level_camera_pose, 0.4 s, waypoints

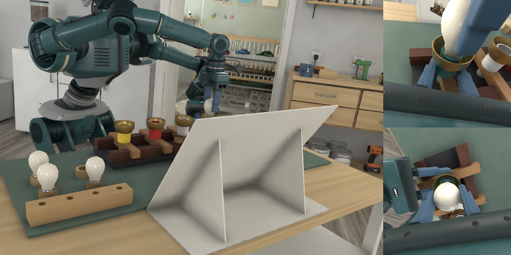R 93 296 1198, 0 100 0, 47 0 -88, 43. L 93 369 1202, 23 38 -89, -97 1 -25, 37. Base. Camera 444, 3 30 95, 100 -10 0
R523574550500600500547500412043 L523592551523538411403501475037 B500500500

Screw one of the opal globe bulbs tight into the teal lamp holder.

R523574550500600500543500410058 L523592551523538410403500475027 B501500500
